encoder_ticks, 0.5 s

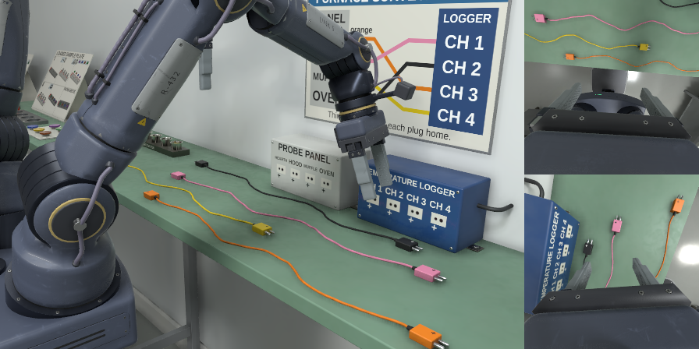R joints 9 28 10 85 -46 68 87, 528 -350 136, 10 -30 -95, -94 -33 1, 76. L joints -46 23 -3 79 -13 91 45, 377 -3 293, 0 0 -100, 0 -100 0, 110. Torso joints 514. Base. Camera -158 -859 406, 62 73 -29, 76 -65 0
2153,2362,2157,3017,1522,2816,3039,76,1522,2315,2014,2950,1897,3086,2556,110,514,0,0,2048

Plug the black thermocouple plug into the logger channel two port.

2074,2548,2091,2843,1493,2884,3261,76,1521,2314,2014,2951,1897,3087,2557,110,514,0,0,2048
